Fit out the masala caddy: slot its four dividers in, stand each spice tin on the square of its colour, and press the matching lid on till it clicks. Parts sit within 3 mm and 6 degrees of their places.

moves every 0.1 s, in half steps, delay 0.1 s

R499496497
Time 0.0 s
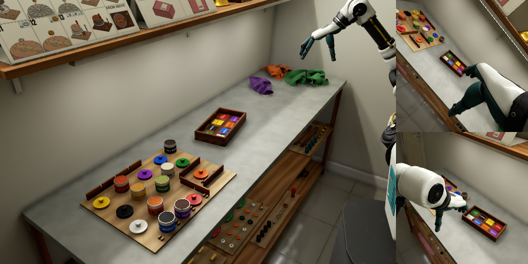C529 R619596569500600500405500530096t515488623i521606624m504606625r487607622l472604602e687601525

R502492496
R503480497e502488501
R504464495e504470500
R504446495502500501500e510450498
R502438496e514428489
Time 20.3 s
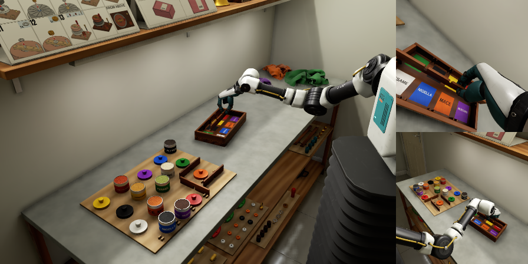C529 R531676613495600502412495547001t515538624i524554625m506555625r490543556l478542551e623640559

R504498495507500514500
R508502493516500527500
R513506491523500537500
R513506491523498541500
R513508491523498541500
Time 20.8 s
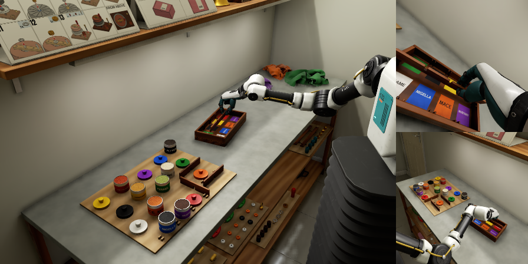C529 R532677613479597512415475546001t515538624i524554625m506555625r490543556l478542551e633642560

R511510490520498538500
R506508487514498526500
R500506489506498516500
R499506493499500508500
R502508495496500505500
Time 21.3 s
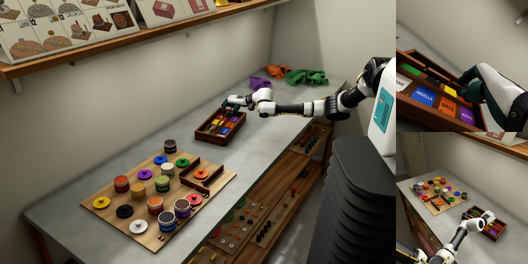C529 R533679612457587523423452541001t515538624i524554625m506555625r490543556l478542551e645646558

R506508496
R506504496497500501500
R507500499497500497500
R504496500495500491500
R501496503491500481500
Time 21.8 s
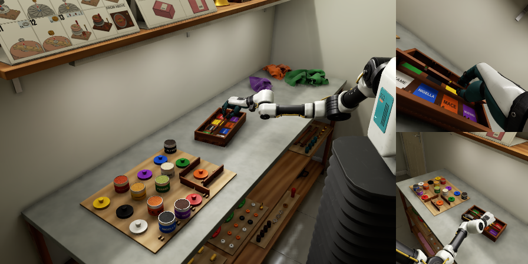C529 R533681611457588520423453542001t515538624i524554625m506555625r490543556l478542551e646647558

R494496504486500474500
R491494505484500468500
R489496506483500466500
R489496506483500466500
R487498505484500467500
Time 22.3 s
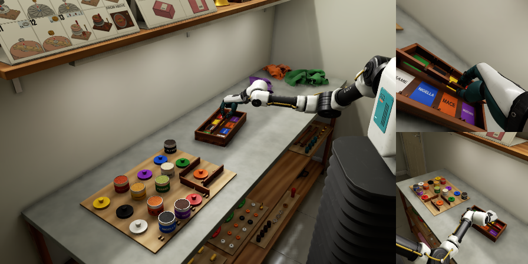C529 R532682612478597509415476546001t515538624i524554625m506555625r490543556l478542551e637644560

R492502503488500473500
R495506502491500481500
R498506499
R500502496
R502500496
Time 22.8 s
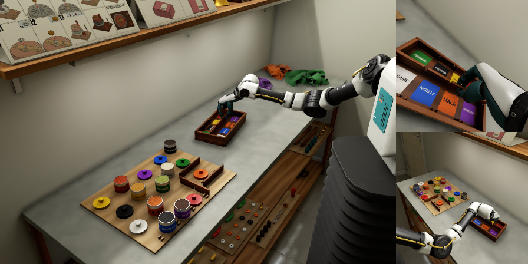C529 R531684613495600501412495547001t515538624i524554625m506555625r490543556l478542551e623641557

R501500498
hold
hold
hold
R501502498
R501510498
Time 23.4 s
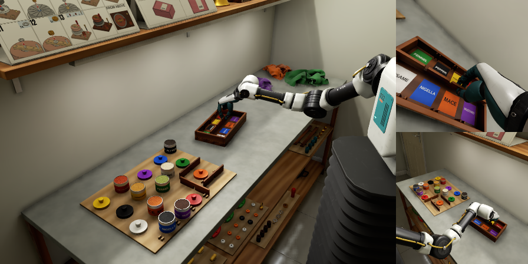C529 R531684613495600501412495547001t515538624i524554625m506555625r490543556l478542551e622642557

R502514496
R502512496
hold
hold
hold
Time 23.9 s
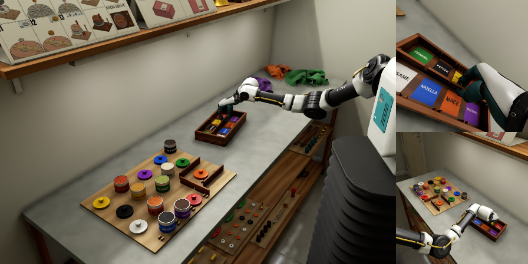C529 R531687613494600501412495547001t515538624i524554625m506555625r490543556l478542551e622643556

Rt501506498i499497499m500497499
Rt500499500i500499500m500499500
Rt500498500i500502500m500502500
Rt500496500i500504500m500504500
Rt500494500i500508500m500507500r500499502l500499501
R501494498t500495500m500506500r500496504l501498505
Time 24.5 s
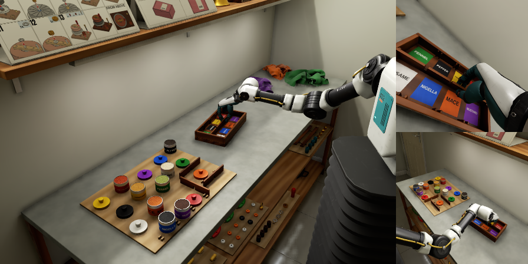C529 R531687613494600501412495547008t515535624i524557625m506558625r490543556l478542551e622642556

Rt500497500i500504500r500499505l500498503
Rr500499503l501498505
Rr500501505l500500503
Rl500501503
R503480497l500500502
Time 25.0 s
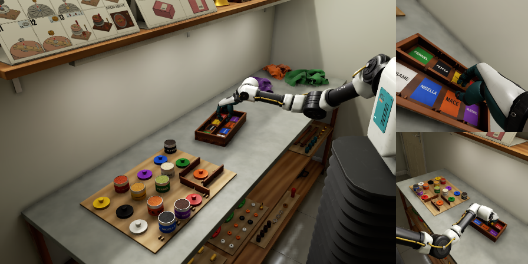C529 R531687613494600501412495547017t515531624i524563626m506563625r490541563l478540557e622642556

R503454497r500500502
R500424491500498500500
R494402475501492498500r500499501l501500501
R484404447503484499500r500499501l501500501
R474426416506474501500
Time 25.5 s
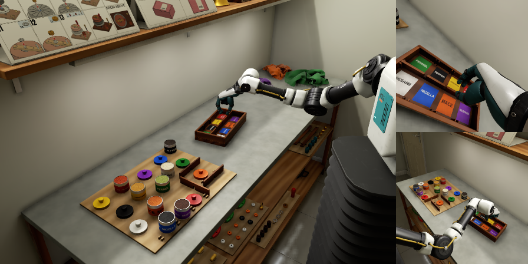C529 R530673610495600501411495545017t515531624i524563626m506563625r490541565l478540559e623640559

R465460392508466501500l500499501
R461482382509462500500
R460494379509460500500
R460496379509460500500
R461498382508460501500
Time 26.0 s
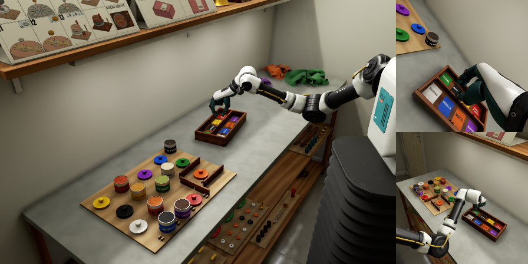C529 R522667586493600507402492518017t515531624i524563626m506563625r490540566l478539560e620645553

R461496382508460501500
R461498382509460500500
R461496382509462500500
R462496380509462500500
R462496380508460501500
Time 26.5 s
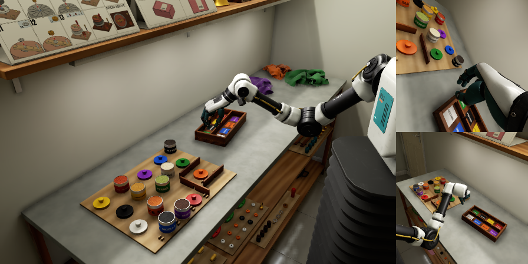C529 R512667558490599512401492485017t515531624i524563626m506563625r490540566l478539560e611652537

R462496380508460501500
R461498382509460500500
R461496382509462500500
R461496382509462500500
R462496380509460500500
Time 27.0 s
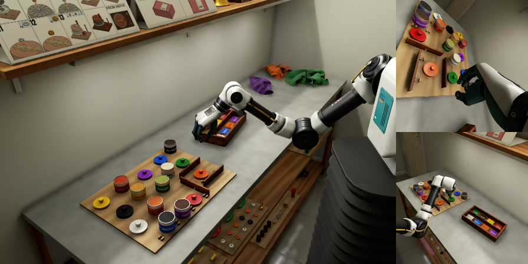C529 R503666530485598515411494454017t515531624i524563626m506563625r490540566l478539560e599653516

R463496382508460501500
R463498382508460501500
R463498382508462501500
R464496390509464500500
R471496408506470501500
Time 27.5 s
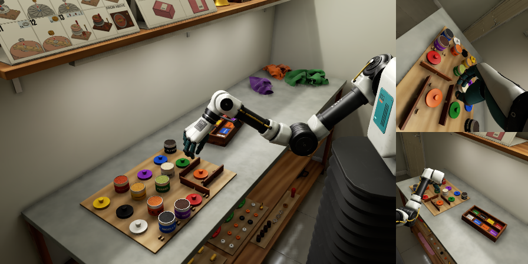C529 R493666503480597516431498428017t515531624i524563626m506563625r490540566l478539560e590647497

R482496437504480500500
R492496468502490501500
hold
hold
R503498499
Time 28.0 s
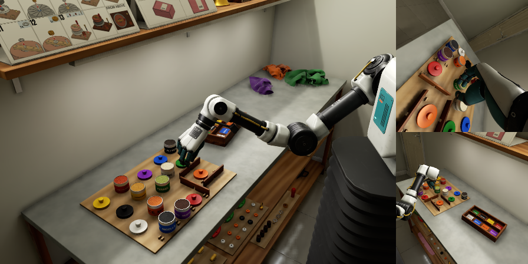C529 R490666492478596516440500420017t515531624i524563626m506563625r490540566l478539560e586642490

hold
hold
hold
R501498498
hold
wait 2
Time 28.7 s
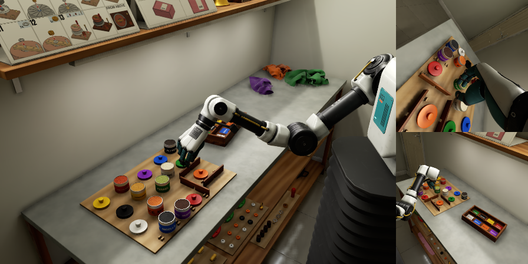C529 R490667492478596516440500420017t515531624i524563626m506563625r490540566l478539560e586643490

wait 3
R498520499
R496544500
R497574501
R497586501
R500586500
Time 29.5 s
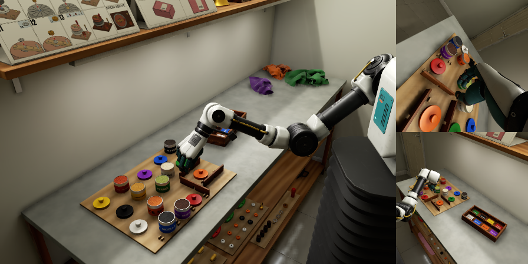C529 R489676492478596516440500420017t515531624i524563626m506563625r490540566l478539560e587644491

R501568498
R501542498
R503524499
R503510499
hold
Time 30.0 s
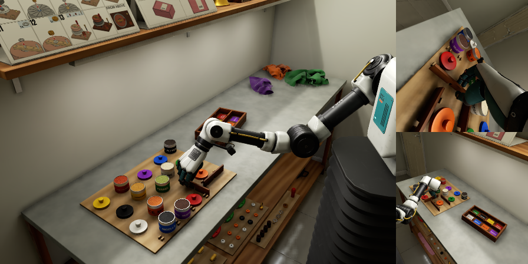C529 R489690493478596516440500420017t515531624i524563626m506563625r490540566l478539560e589646492

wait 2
R501496498500498500500t500505500i500495500m500495500
hold
Ri500494500m500495500
Rt500504500i500494500m500495500
Rt500504500i500494500m500495500
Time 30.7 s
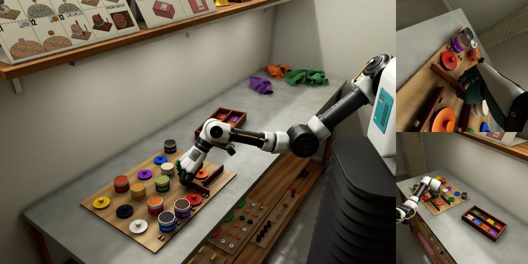C529 R489690493478596516441500419008t515535624i524558626m506558625r490540566l478539560e589646492

Rt500504500i500494500m500495500
Rt500502499i499498499m500499499
Rt501507497i499496498m499498498r500500499l501500499
Rt501511496i498494497m499496497r500500497l501500497
Rt502513496i499497498
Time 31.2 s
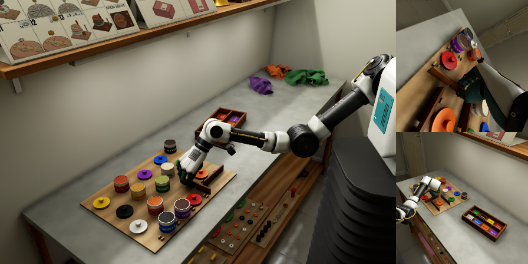C529 R489690493478596516441500419003t515536625i523552626m506555625r490540566l479539560e589646492

R503482497i499499498m500495498r500500497l501500497
R503454497t503513496r500500497l501500497
R503420499i499497497r500500497
R503392503t502511496i499494497r500500497l500500498
R515392524500502500500t501510497r500500497l500500498
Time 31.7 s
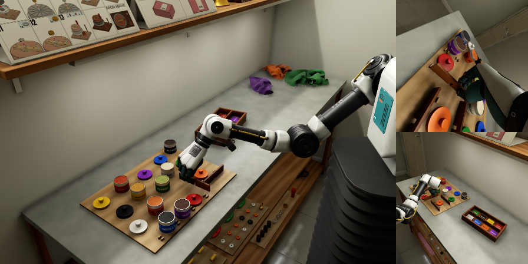C529 R489683493478596516441500419002t515538624i523555626m506555625r490540561l479539555e588645491

R534416557500504500500
R552452589501504498500r500501498l500501498
R561478604501504498500
R563490609500504500500
R563498609500504500500r499501499l500501499
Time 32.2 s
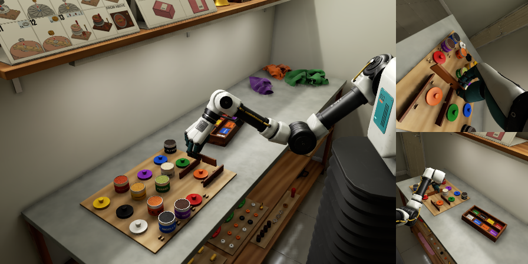C529 R497666507478596517439500421002t515538624i524554625m506555625r491540558l479540552e590648501

R563498609500504500500
R563498609501504498500
R563496608501504498500r500501499l500501499
R563496609500506500500
R564496610500506500500
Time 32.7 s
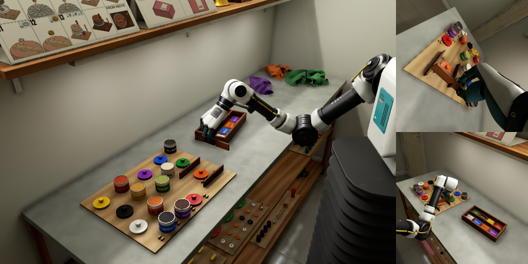C529 R511667534479596518436500423002t515538624i524554625m506555625r490541557l478541551e603653525

R563496609r500502499
R563496609500504500500
R563496609500504500500
R563496608500506500500
R563496609
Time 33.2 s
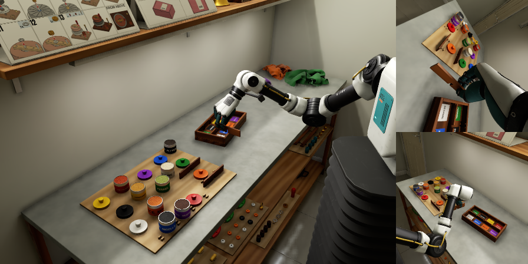C529 R525667561479596518433500426002t515538624i524554625m506555625r490543556l478542551e621646552

R563496609500504500500
R563496609500504500500
R564496612500506500500
R563496609500506500500
R558496601
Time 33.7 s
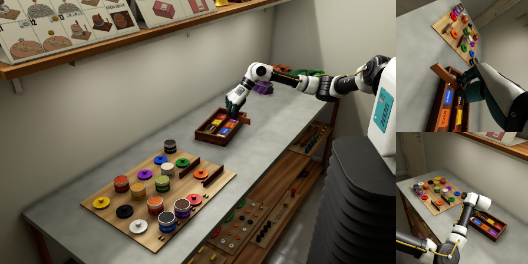C529 R540667587480596519430500428002t515538624i524554625m506555625r490543556l478542551e639628571

R550496584500504500500
R535496558
R518496528
hold
R502496496503500499500
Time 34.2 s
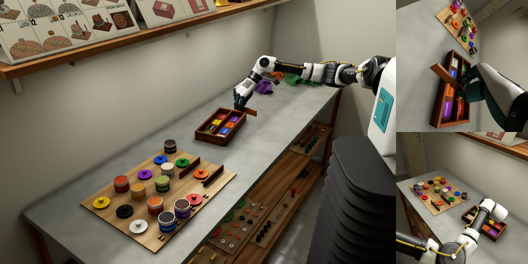C529 R550667606481596519428499430002t515538624i524554625m506555625r490543556l478542551e644617577

R502496496
hold
B500500501
B498495508
B496488522
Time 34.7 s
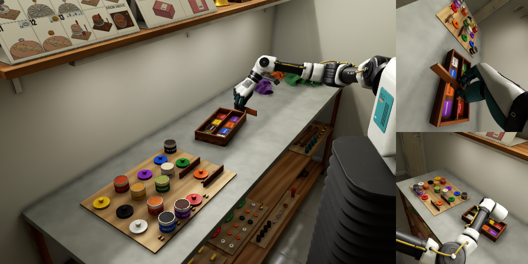C529 R550667606481596520428500430002t515538624i524554625m506555625r490543556l478542551e644617577

B493479538
B492471550
B490466558
Rt500510496i499494498 B490464562
B490465561
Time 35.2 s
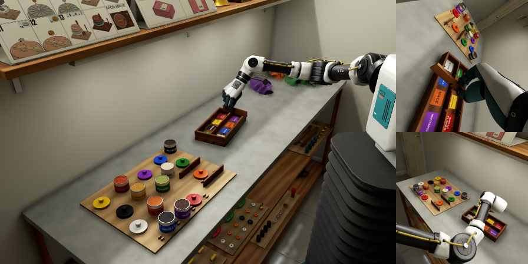C529 R534667602478596517439500421002t515538624i524554625m506555625r490543556l478542551e631618586

B491468555
R501496494500500500500 B493475545
B495483531
B498492515
hold
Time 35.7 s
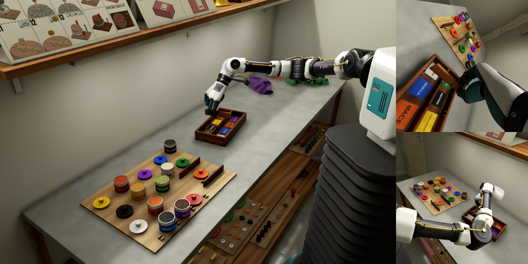C529 R515667594476596513454500411002t515538624i524554625m506555625r490543556l478542551e613617595

hold
hold
hold
R501498503
hold
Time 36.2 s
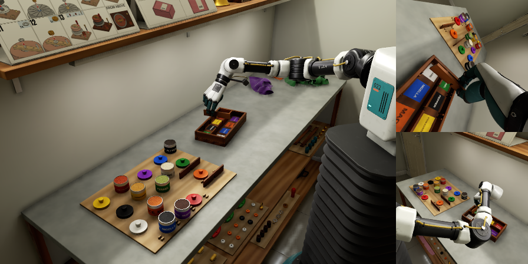C529 R514667592476596513454500411002t515538624i524554625m506555625r490543556l478542551e613617595

hold
hold
hold
hold
R503500499498500504500
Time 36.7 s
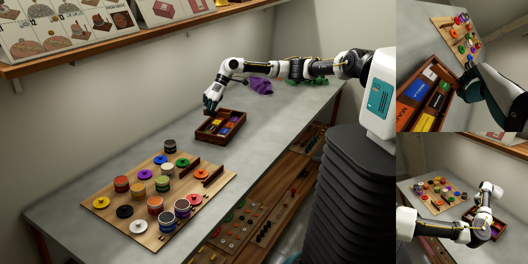C529 R514667593476596513454500411002t515538624i524554625m506555625r490543556l478542551e612618595

R503508499496500509500
R505522498495500515500
R505536498494502517500
R504540500496502514500
R503534499
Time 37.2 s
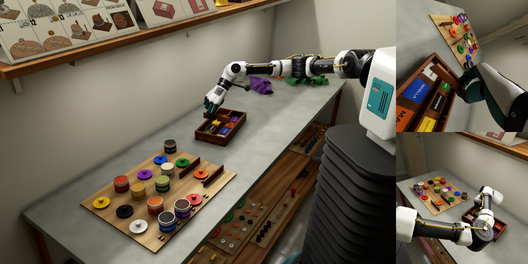C529 R514672593467594510454493411002t515538624i524554625m506555625r490543556l478542551e616615597

R501520498
R502508496
hold
R503498497
hold
hold
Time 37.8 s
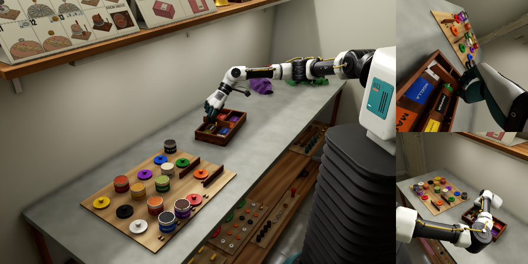C529 R514676593465593509454492412002t515538624i524554625m506555625r490543556l478542551e616618597

R505500502487500509500
R508504506472498518500
R510506511462498525500
R510506511462498527500
R509508509462498525500
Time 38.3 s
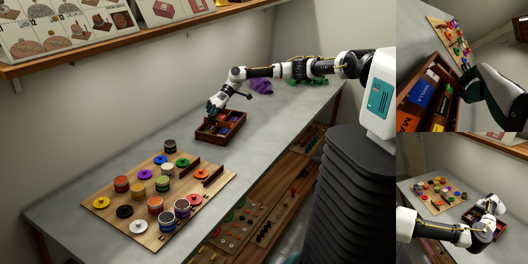C529 R514678594455589493457471414002t515538624i524554625m506555625r490543556l478542551e617617597

R508510506465498524500
R509508500474498514500
R508504497484500506500
R505504498491500496500t501510497m499494497
R503508499495500491500
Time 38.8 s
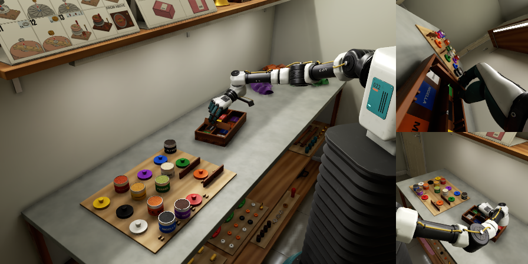C529 R515680594444579474463448423002t515538624i524554625m506555625r490543556l478542551e614623594

R502506501495500491500
R504504502499500493500
R504498502502500495500
R504496502509500495500
R501496498519500491500
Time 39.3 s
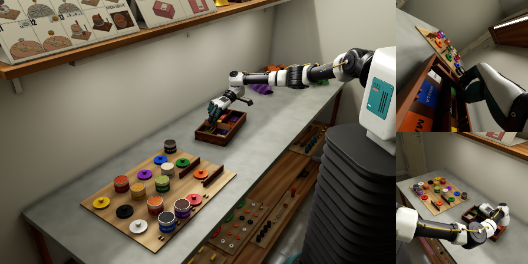C529 R515681595449582472460449424002t515537624i524554626m506554625r490543556l478542551e611625591

R499496493528500486500
R497496488533500484500
R496496485534500483500
R496498485534500483500
R496500485532500484500
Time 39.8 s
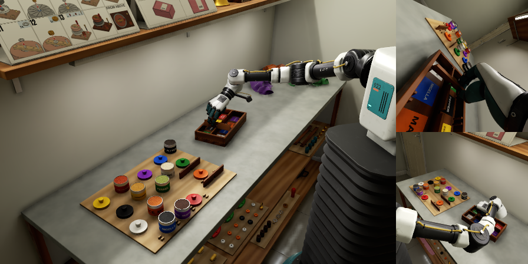C529 R515681594459591492456473415002t515537624i524554626m506554625r490543556l478542551e615622594

R495504487525500487500
R495508491519500491500
R499508493
R502504495
R504502495
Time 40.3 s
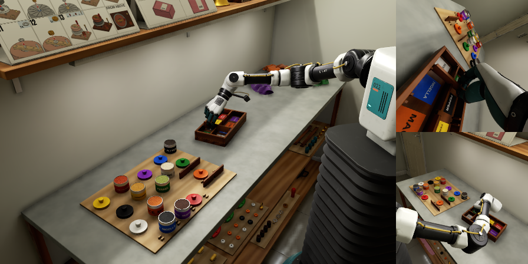C529 R514684593467594507454491412002t515537624i524554625m506554625r490543556l478542551e615625593

R501500498
hold
hold
hold
hold
hold
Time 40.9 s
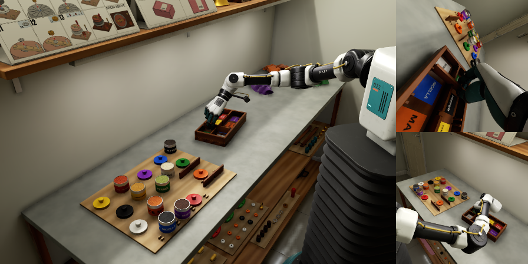C529 R514684593467594507454491412002t515537624i524554625m506554625r490543556l478542551e615625592

hold
R501494498
hold
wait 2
R502502496
R503510497
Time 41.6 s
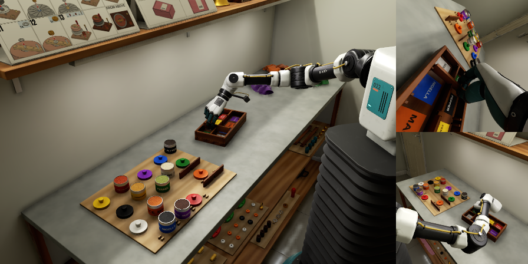C529 R514684593467594507454491412002t515537624i524554625m506554625r490543556l478542551e614625592

R503514497
R503510499
R501504498
hold
hold
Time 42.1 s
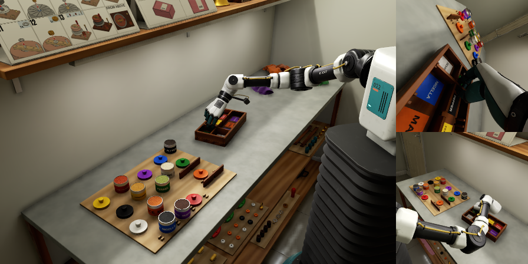C529 R514687593467594507454491411002t515537624i524554625m506554625r490543556l478542551e614627591

hold
Rt500505499i499497499m500498499
R503494497t500499500i500499500m500499500
Rt500498500i500502500m500502500
R503488499t500496500i500504500m500504500
R501466498t500494500i500509500m500507500r500499502l500499501
R502436496502502501500t500495500r500496504l501498505
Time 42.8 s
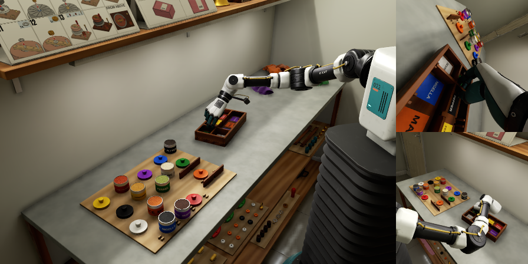C529 R514686593467594507454491412008t515534624i524557626m506557625r490543556l478542551e614627592

R501406487502508501500t500498500i500504500r500499505l500499504
R500394476501518498500r500499503l501498504
R497416459499528497500r500501504l501499504
R494450445499536497500r500500504l501499504
R494482436497540497500l500501503
